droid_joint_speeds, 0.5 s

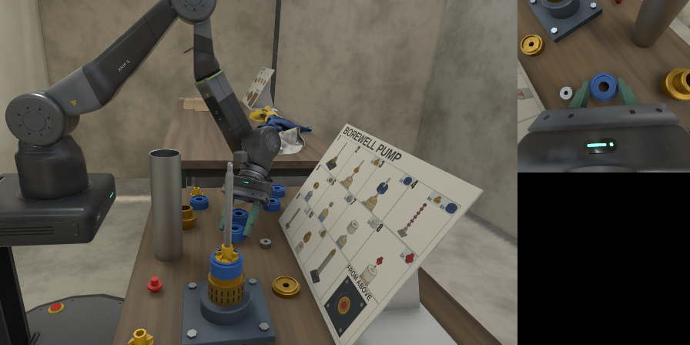R joints -1 58 93 -38 60 -29, 492 -164 749, -34 -54 -77, -85 53 1, 51. Torso joints 387. Base. Camera 406 -839 1129, 18 92 -33, 98 -17 6

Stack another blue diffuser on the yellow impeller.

[0.09, -0.33, -0.15, 0.24, 0.47, -0.16, 0.63, 0.000, 0.000, 0.000, 0.000]
